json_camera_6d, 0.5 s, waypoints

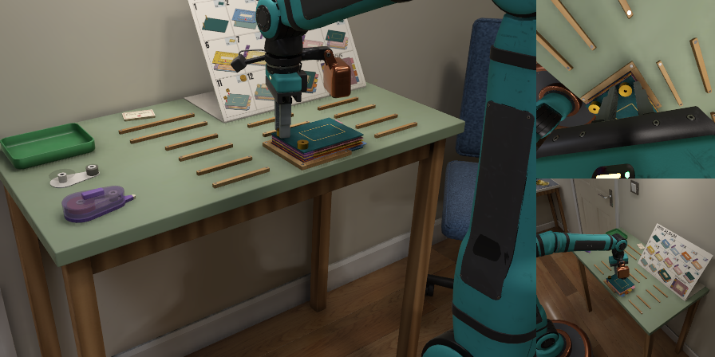R 29 -101 1265, 0 89 46, -21 -45 87, 29. Camera 1340, 0 -89 -46
{"arm": {"position": [0.029, -0.101, 1.265], "rotation": [-0.979, 0.096, -0.182, -0.206, -0.448, 0.870], "gripper": 0.029}}

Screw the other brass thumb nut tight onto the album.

{"arm": {"position": [0.029, -0.101, 1.265], "rotation": [-0.190, 0.452, -0.871, -0.982, -0.082, 0.171], "gripper": 0.029}}
